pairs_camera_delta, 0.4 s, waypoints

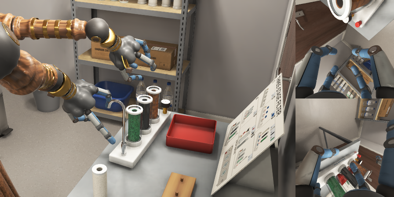R -180 47 1223, 40 38 83, 80 -60 -11, 56, tips 0 -38 179, 146 0 157, 0 38 179, -146 0 157. L -20 -129 1351, 54 37 76, -35 92 -19, 72, tips 0 46 179, 46 0 179, 0 -46 179, -46 0 179. Camera 1564, 4 -89 -46

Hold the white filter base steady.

R: position x=+0 y=+0 z=+0 grip=+1 thumb thumb_x=+0 thumb_y=+0 thumb_z=+0 index index_x=+1 index_y=+0 index_z=+0 middle middle_x=+0 middle_y=+1 middle_z=+0 ring ring_x=-1 ring_y=+0 ring_z=+0 | L: position x=+26 y=+2 z=-41 rotation rx=-5.0 ry=-0.3 rz=+21.6 grip=-1 thumb thumb_x=+0 thumb_y=+0 thumb_z=+0 index index_x=+0 index_y=+0 index_z=+0 middle middle_x=+0 middle_y=+0 middle_z=+0 ring ring_x=+0 ring_y=+0 ring_z=+0
